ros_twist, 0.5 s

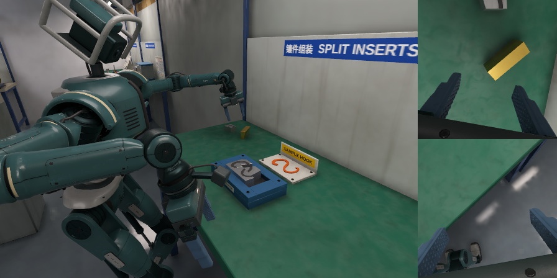R 363 -434 149, 34 -3 -94, -8 -100 0, 108. L 521 380 132, 22 7 -97, 96 17 23, 68. Base. Camera 378 -794 514, 0 92 -39, 100 -2 -5

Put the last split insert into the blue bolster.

right_twist: {linear: {x: 0.000, y: 0.000, z: 0.000}, angular: {x: 0.00, y: 0.00, z: 0.00}}
right_gripper: {position: 0.108}
left_twist: {linear: {x: -0.015, y: 0.200, z: -0.079}, angular: {x: -0.18, y: 0.29, z: 0.72}}
left_gripper: {position: 0.071}
cmd_vel: {linear: {x: 0.000, y: 0.000}, angular: {z: 0.000}}
